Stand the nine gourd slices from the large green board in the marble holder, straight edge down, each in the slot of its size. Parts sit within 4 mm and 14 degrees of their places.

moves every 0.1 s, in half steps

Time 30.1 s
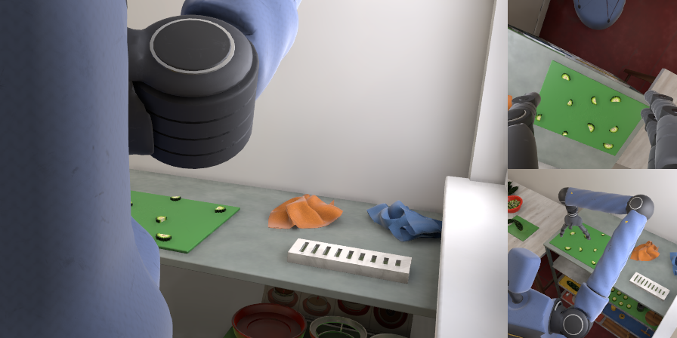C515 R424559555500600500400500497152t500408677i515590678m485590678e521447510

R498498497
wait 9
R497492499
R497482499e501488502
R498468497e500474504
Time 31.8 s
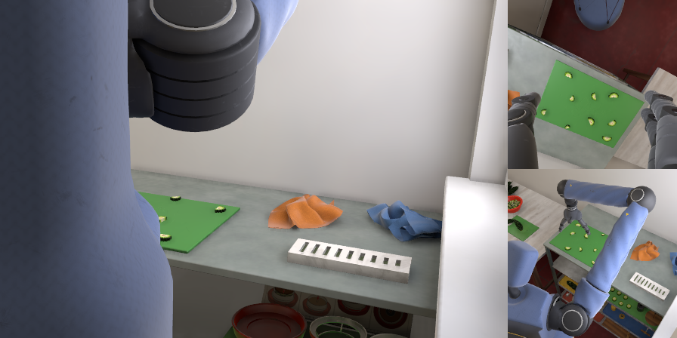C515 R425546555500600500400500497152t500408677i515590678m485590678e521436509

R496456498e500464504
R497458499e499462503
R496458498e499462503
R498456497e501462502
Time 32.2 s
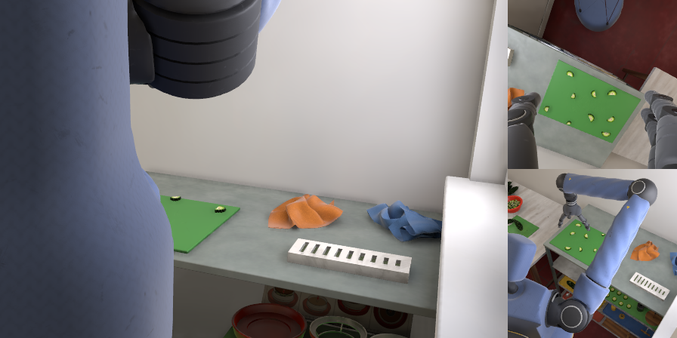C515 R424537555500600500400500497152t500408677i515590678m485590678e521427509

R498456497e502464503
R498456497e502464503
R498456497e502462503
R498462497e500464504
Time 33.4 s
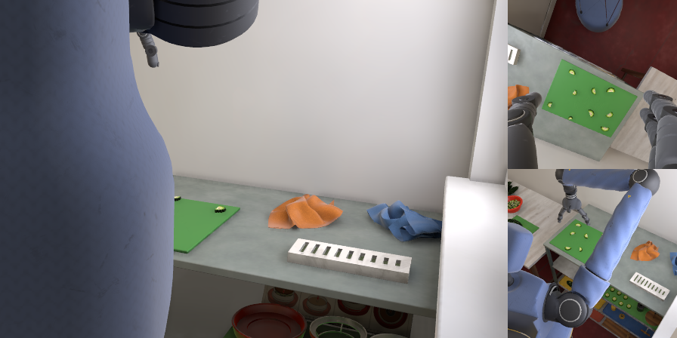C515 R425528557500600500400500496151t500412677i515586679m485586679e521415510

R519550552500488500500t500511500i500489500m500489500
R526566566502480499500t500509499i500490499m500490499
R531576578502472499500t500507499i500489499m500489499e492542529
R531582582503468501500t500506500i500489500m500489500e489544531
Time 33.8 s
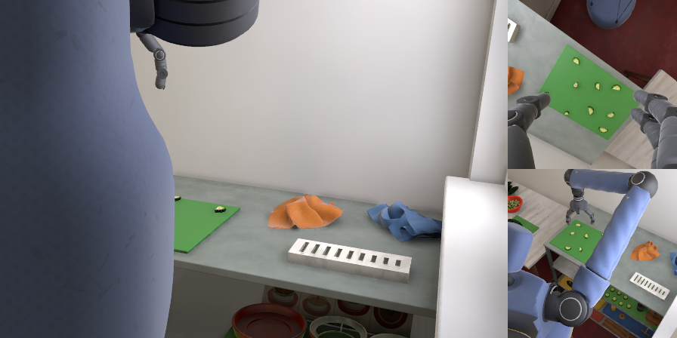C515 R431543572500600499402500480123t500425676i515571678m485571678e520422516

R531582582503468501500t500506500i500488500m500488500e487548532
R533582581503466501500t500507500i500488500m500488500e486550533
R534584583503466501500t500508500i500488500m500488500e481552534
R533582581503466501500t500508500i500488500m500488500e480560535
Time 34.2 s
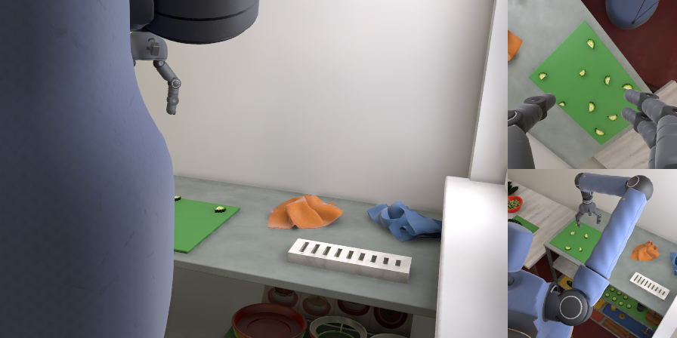C515 R439561590500600499410499457100t500433677i515556678m485556678e516432522

R531584582503466501500t500509500i500488499m500488499e487582539
R531584582504466500500t500509500i500488494m500488494e488592541
R533586581504466500500t500510500i500488488m500488488e487596539
R532588579504466500500t500510500i500487484m500487484e476592537
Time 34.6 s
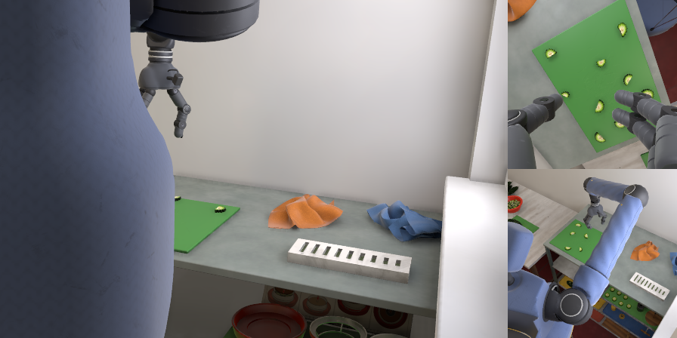C515 R446579608500600499423499436072t500445677i515539669m485539669e513449530

R531588578504468500500t500510499i500496493m500496493e472596535
R530588576504468500500t500511491i500496494m500496494e466594532
R528588573503470501500t500512486e460602530
R524584567503474501500t500512484e455600527
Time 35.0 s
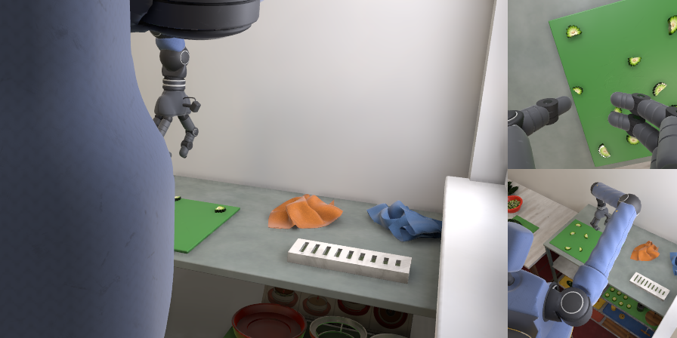C515 R452598625500600499440499420050t500460666i515533661m485533661e506467536

R522576557504480500500t500509496i500497498m500497498e456592521
R515562542504486500500t500497503i500500499m500500499e466584514
R509548525504492500500t500499499i500501500m500501500e472570511
R506536513503496498500t500502498i500498500m500498500e474548507
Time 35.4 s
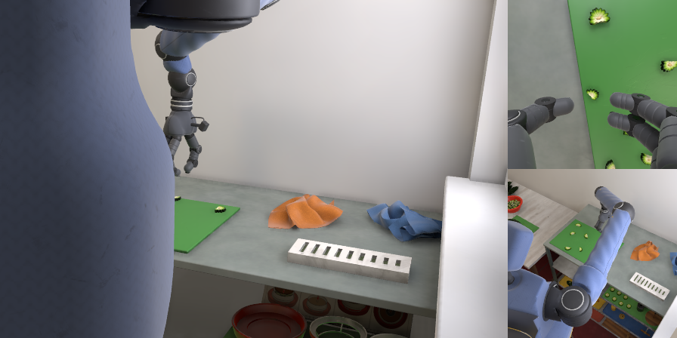C515 R456611633500600499447499415047t500463662i515533660m485533660e500483539

R500518504t500509496i500494498m500494498
Rt500501497i500501500m500501500
Ri500503501m500503501
hold
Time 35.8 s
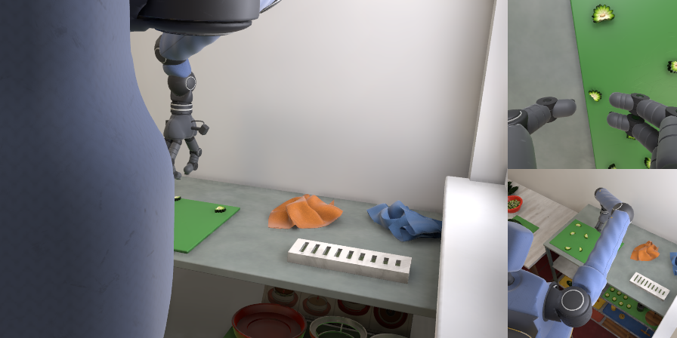C515 R456613634500600500448500415044t500466659i515532660m485532660e499485539

hold
hold
R498496497
R497494495
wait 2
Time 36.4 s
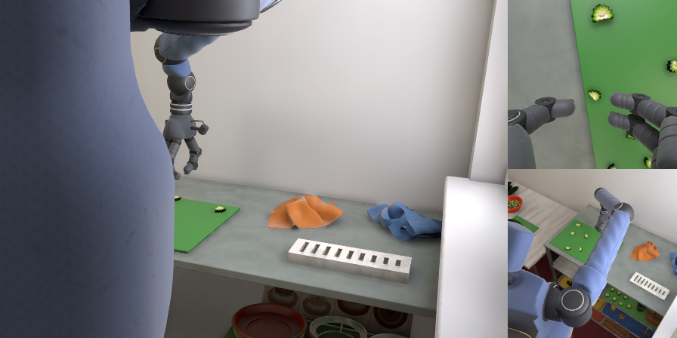C515 R456613633500600500448501415045t500465659i515533660m485533660e499485539

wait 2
R500496496
R501496494
R501496494 B501501501
R504496495 B502502501
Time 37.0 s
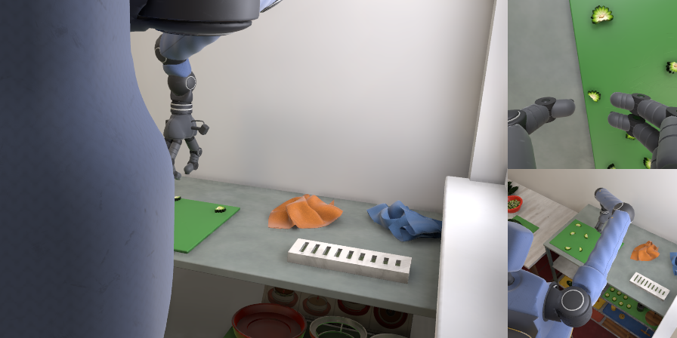C515 R456613633500600500448501415045t500465659i515533660m485533660e499485540

R506498494
R507498493 B502502501
R509496492 B502502502
R509496492500502500500 B502503502
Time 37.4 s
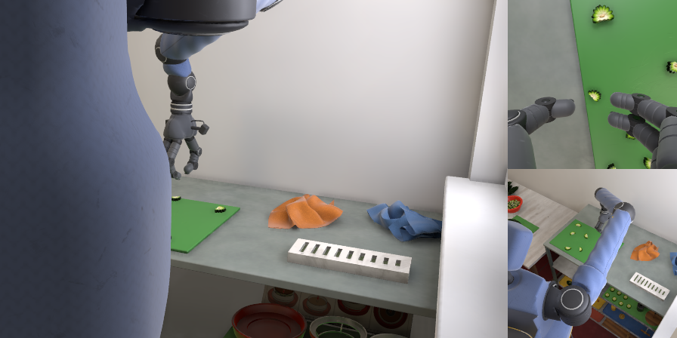C515 R456613633500600500448501415045t500465659i515533660m485533660e500484540

R510498489 B503503502
R511496488 B503503502
R513496491 B503504502
R517498489 B504504503
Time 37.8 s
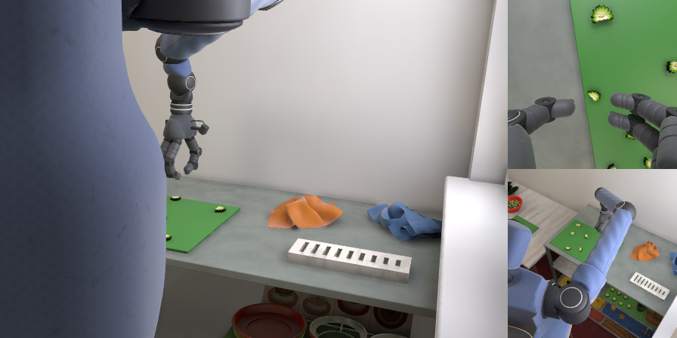C515 R456613633500600500448501415045t500465659i515533660m485533660e501484541

R517496486500502500500 B505504503
R517498486 B504505503
R520498487 B504505503
R518496484 B505505503
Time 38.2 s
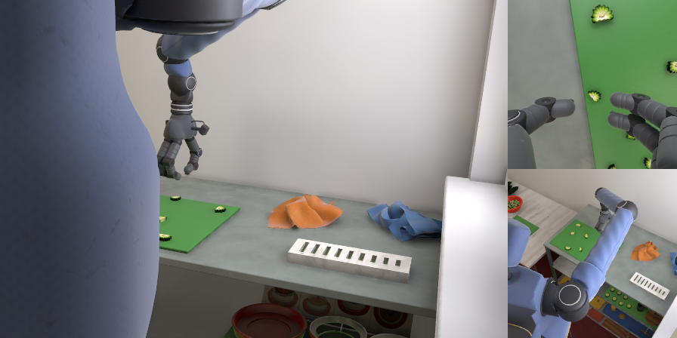C515 R456613633500600500448500415045t500465659i515533660m485533660e503483543

R521494484500502500500 B506505503
R525498484 B506506504
R524498485 B506506504
R524496485500502500500 B506507504
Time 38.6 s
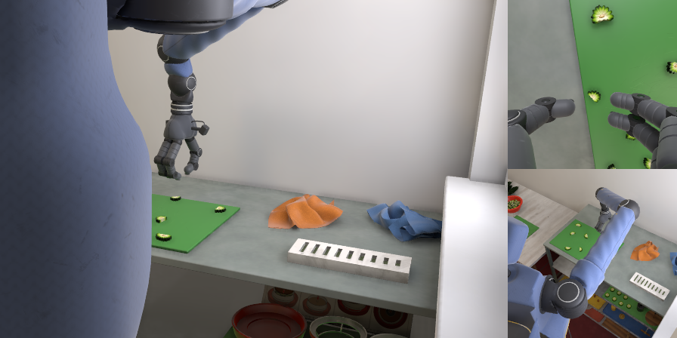C515 R456613633500600500448500415045t500465659i515533660m485533660e505482544

R527494483 B506507504
R529496482500502500500 B506507505
R530496480 B507507505
R530496480500502500500 B507508505
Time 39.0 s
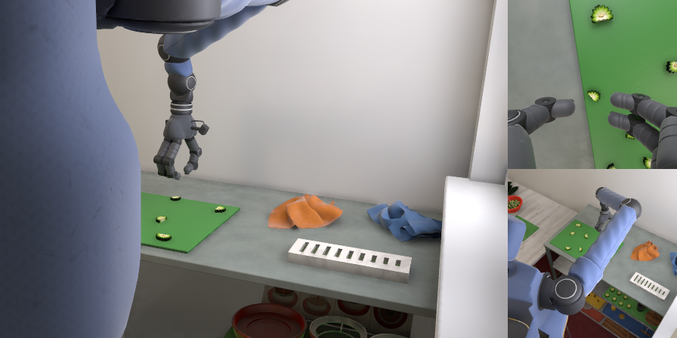C515 R456613633500600501448501415045t500465659i515533660m485533660e507481546

R533496481 B508508505
R534498478500502500500 B508508505
R532498479 B508508505
R535498477499502498500 B508509505
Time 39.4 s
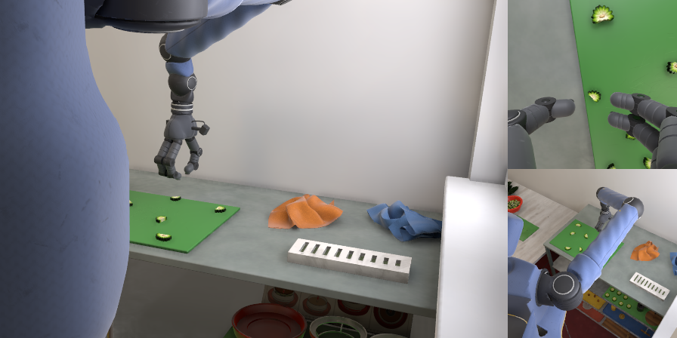C515 R456613633500600501448501415045t500465659i515533660m485533660e510480548

R535496477499504498500e527500490 B508509506
R538496478e530498488 B509509506
R537496476500502500500e530500488 B509509506
R540496477e532500487 B509510506
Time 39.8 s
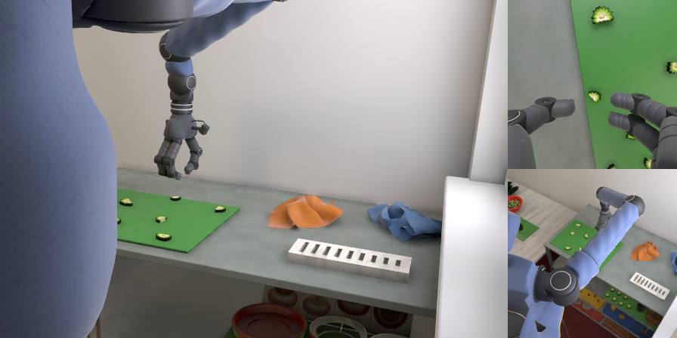C515 R456613633501600501448501415045t500465659i515533660m485533660e511478550

R540496474498502501500 B509510506
R543496475500504500500 B510511506
R542498473 B510511507
R541496476500502500500 B510510507
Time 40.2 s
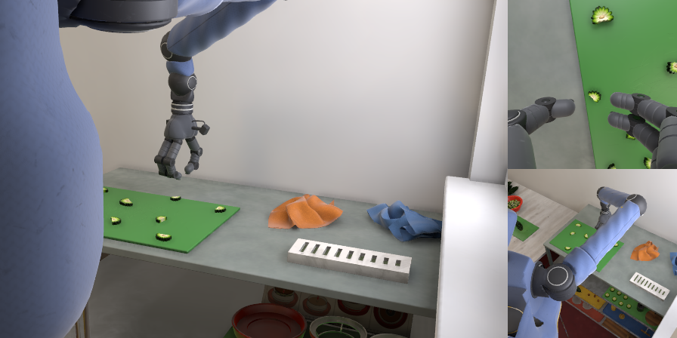C515 R456613633500600501448501415045t500465659i515533660m485533660e512477551

R543496475498502501500 B510510507
R546496472499504498500 B510511507
R545498471499504498500 B510512507
R545496473 B511512507
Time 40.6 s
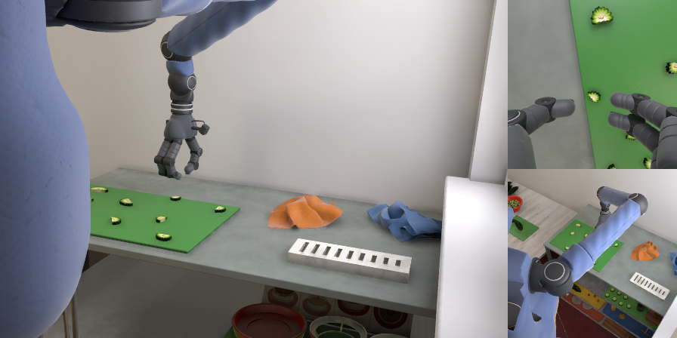C515 R456613633500600500447501415046t500465659i515533660m485533660e513477553

R546496472500502500500e536498479 B511511507
R549496473500504500500 B511512508
R550496470 B511512508
R550496470500504500500 B512512508
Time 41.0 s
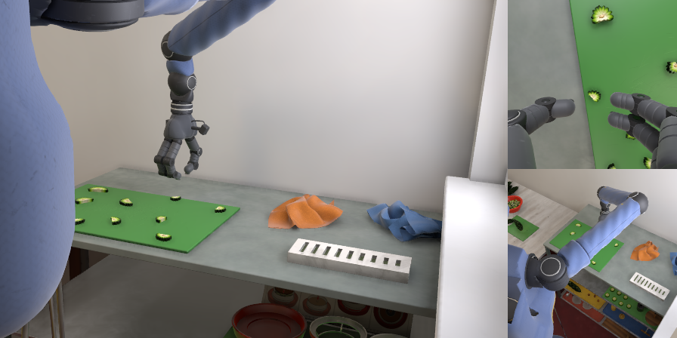C515 R456613633500600501448501415046t500465659i515533660m485533660e514476554

R550496470 B512512508
R553498471500504500500 B511512508
R552496469 B512513508
R550496467500504500500e536500474 B512513508
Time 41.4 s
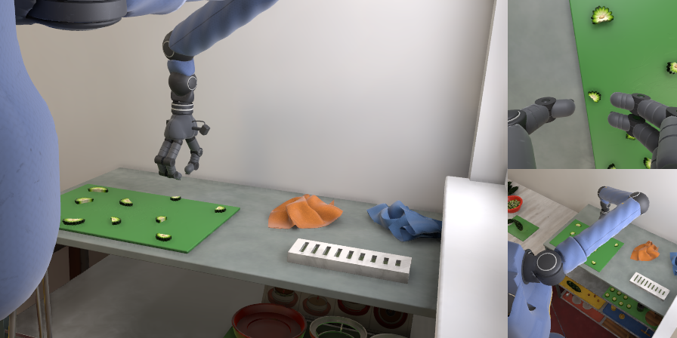C515 R456613633500600501448501415046t500465659i515533660m485533660e515476554

R550496470 B512513507
R552496469499502498500 B512513508
R556496469499504498500 B512513508
R553498468 B512513508
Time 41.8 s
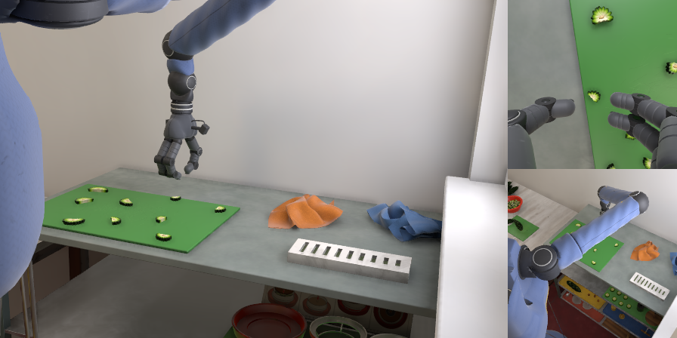C515 R456613633500600501448501415046t500465659i515533660m485533660e514475555

R553498468500504500500 B512513508
R552496469 B512513509
R553496468500504500500e538500466 B513513509
R553496468 B513513508
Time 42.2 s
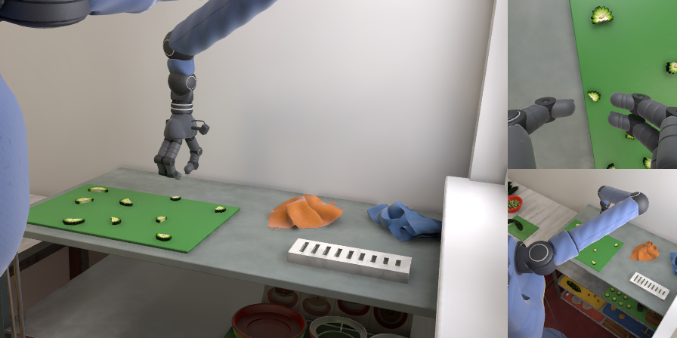C515 R456613632500600501448501415046t500465659i515533660m485533660e513476554

R554496470500504500500 B512513508
R558496468 B512514509
R557496466500504500500 B513514509
R552496466 B513513508
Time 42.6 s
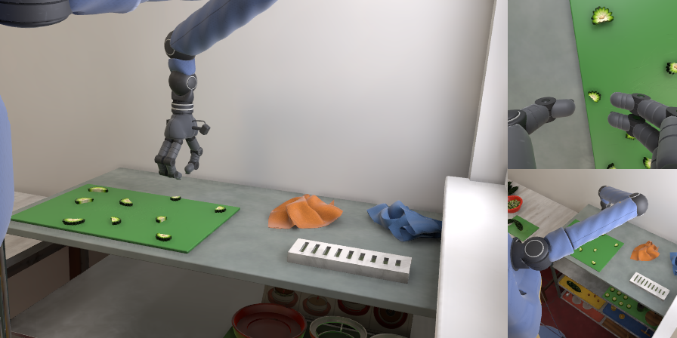C515 R456613632500600501448501415046t500465659i515533660m485533660e513477553

R553498468499504498500 B513513508
R557496470 B513514509
R554496470500504500500e533504462 B512513508
R555496467 B512513508
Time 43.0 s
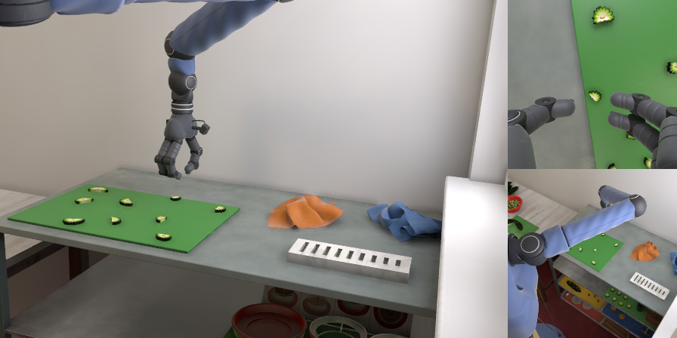C515 R457613633500600501448501415046t500465659i515533660m485533660e511478551

R555496467500504500500 B512514509
R553496468 B513514509
R553496468499504498500 B513513508
R553498468 B512513508
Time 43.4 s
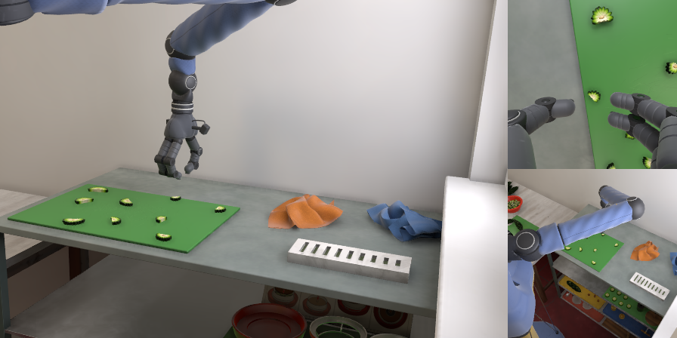C515 R456613632500600500448500415046t500465659i515533660m485533660e509481549

R556498469500504500500 B512513509
R555494467 B513513509
R553494468500504500500 B513513508
R552498469 B512513508
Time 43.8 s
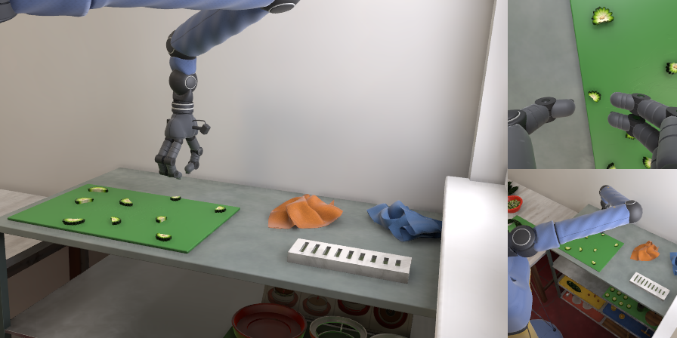C515 R456613633499600501448500415046t500465659i515533660m485533660e508485546

R553498468499504498500 B512513508
R553496468 B512513508
R553496471502504499500 B512513508
R550498470 B511513508
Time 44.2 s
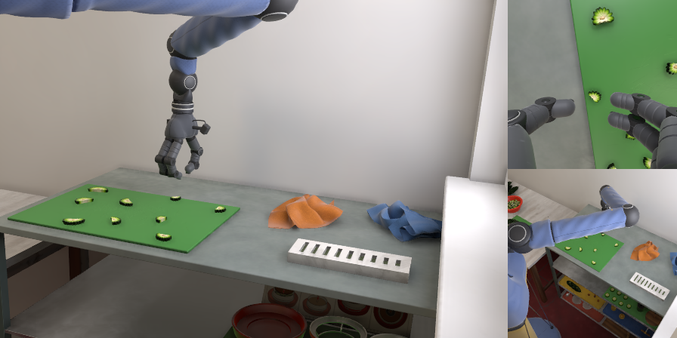C515 R456613633500600501448500415046t500465659i515533660m485533660e505489542

R549498469499504498500 B511513508
R550496470 B512512508
R548496471500504500500 B512512507
R550498470 B511512507
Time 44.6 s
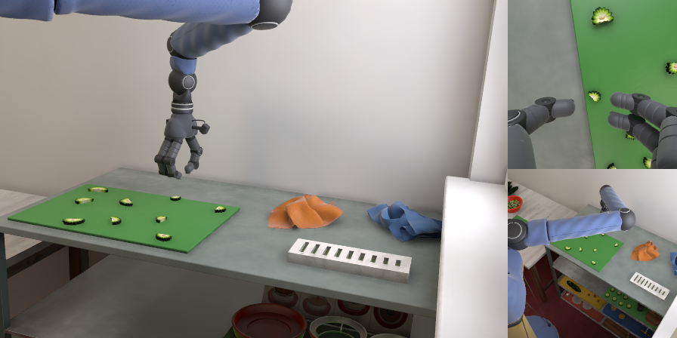C515 R456613632500600500448500415046t500465659i515533660m485533660e501493539

R550496470500504500500 B511512508
R546494472 B511511508
R545496473499502498500e511524465 B511511507
R546498472499502498500e513524465 B510511507
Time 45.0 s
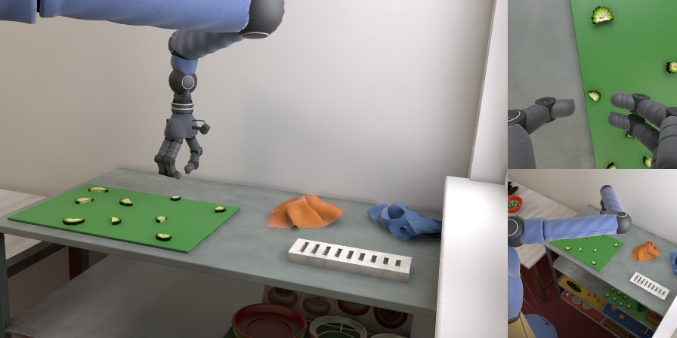C515 R456613633500600500448500415046t500465659i515533660m485533660e496498536

R548498471499504498500e513530461 B510511507
R547498470e513524461 B510511507
R541496476502502499500e512514466 B510511507
R542498473500502500500e510518467 B510511506
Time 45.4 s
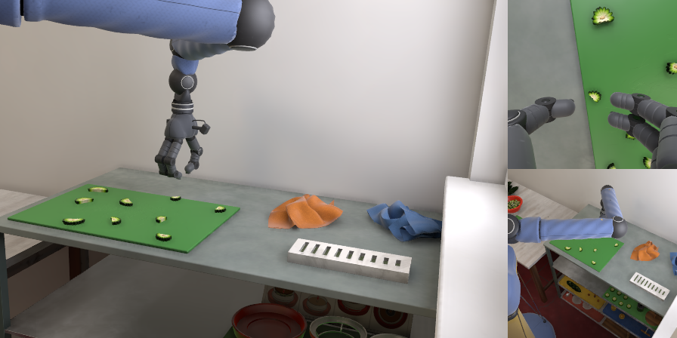C515 R456613632500600501448500415046t500465659i515533660m485533660e492504533

R542496473499504498500 B510510506
R540496477 B510510506
R540498477500502500500 B509510506
R539498475500502500500 B509509506
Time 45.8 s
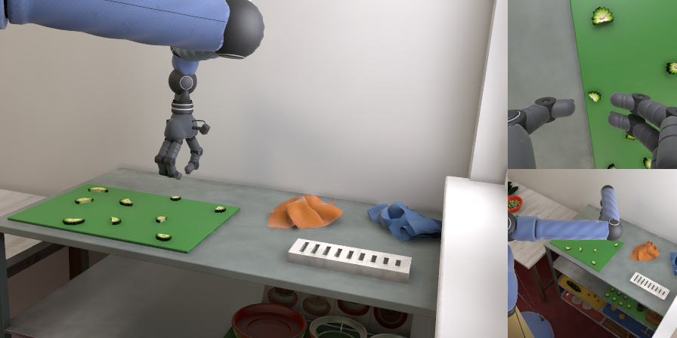C515 R456613632500600500448500415046t500465659i515533660m485533660e487508530

R537496476502504499500 B509509506
R534496478 B508509506
R534496478 B508509506
R534496478499502498500 B508509505
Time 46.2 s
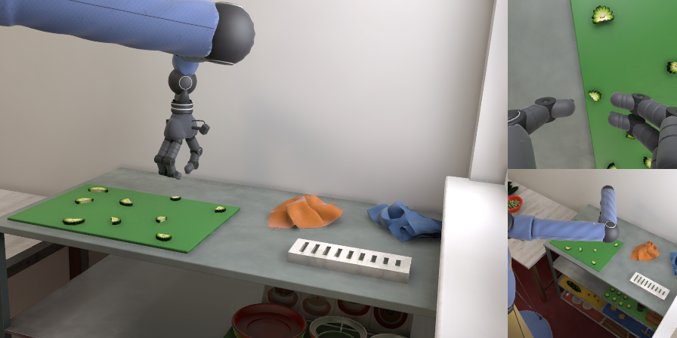C515 R456613632500600501448501415046t500465659i515533660m485533660e482511529

R535498477 B508508505
R533496481500502500500 B507508505
R531496482500502500500e505494485 B507508505
R530498480500502500500e505494485 B507507505
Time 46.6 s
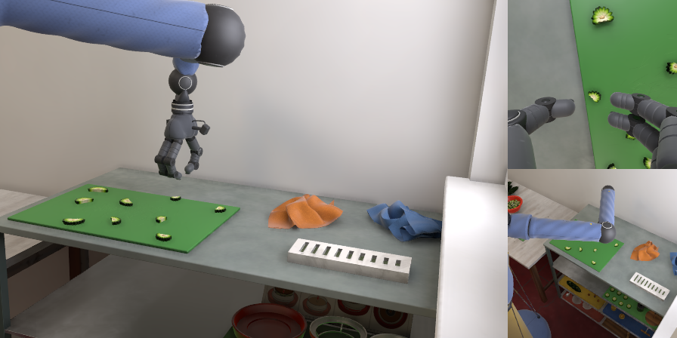C515 R456613632500600500448500415046t500465659i515533660m485533660e478511528

R527496480e505494485 B507507504
R527496483500502500500 B506507504
R525496484 B506506504
R525496484502502499500 B506506504
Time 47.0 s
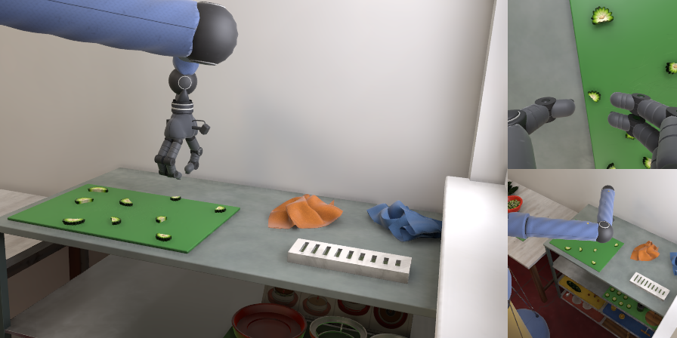C515 R456613632500600500448500415046t500465659i515533660m485533660e474511527

R525498484 B506506504
R521496484499502498500 B505506504
R519496485 B505505503
R518496488500502500500 B505505503
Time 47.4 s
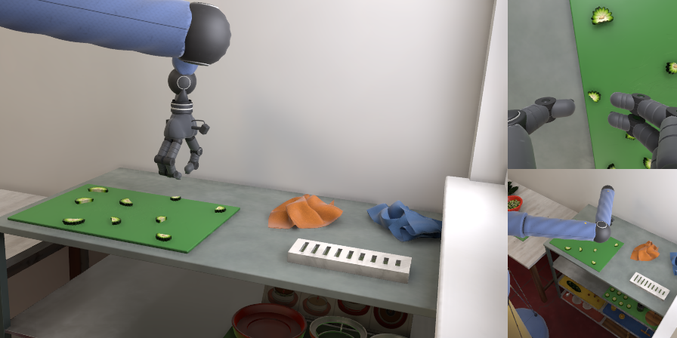C515 R456613632500600500448500415046t500465659i515533660m485533660e471511527

R518498488 B504505503
R516496487 B504504503
R514496489 B504504502
R515496490 B503504502
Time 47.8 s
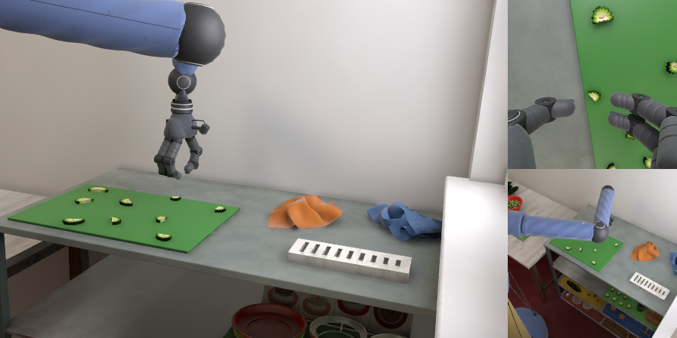C515 R456613632500600500448500415046t500465659i515533660m485533660e468511526

R512498490500502500500 B503503502
R511496491 B503502502
R509498492 B503503502
R507496493
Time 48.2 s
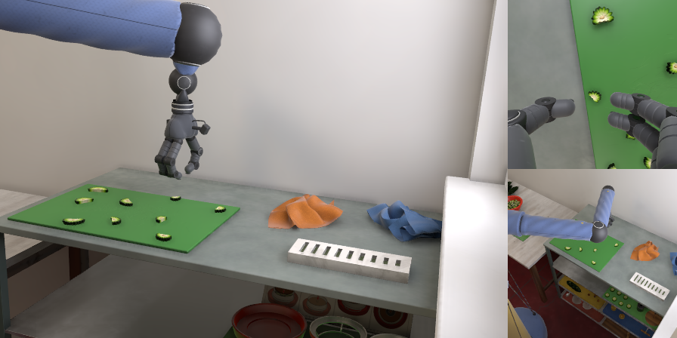C515 R456613632500600500448500415046t500465659i515533660m485533660e467512526

R506496494 B501502501
R506496494 B501502501
R503496493 B502501501
R501496494
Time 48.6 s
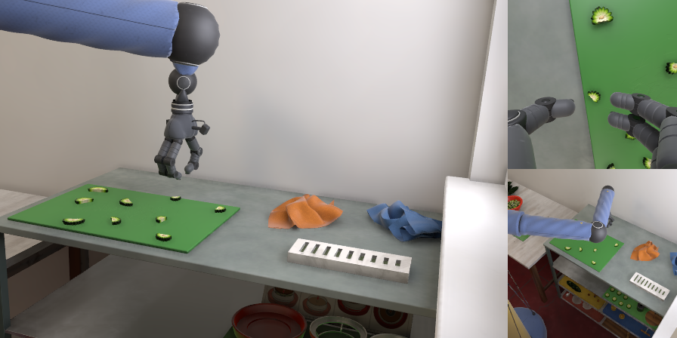C515 R456613632500600500448500415046t500465659i515533660m485533660e466512526

hold
R501498497
hold
hold
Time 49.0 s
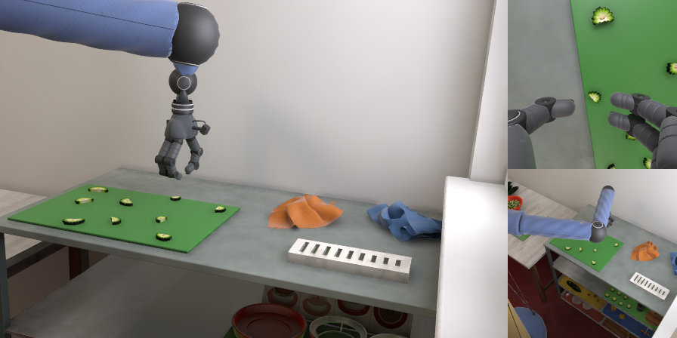C515 R456613632500600500448500415046t500465659i515533660m485533660e466512526

hold
R499496498
hold
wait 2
R498512497t500503500i500495500m500495500e500482512
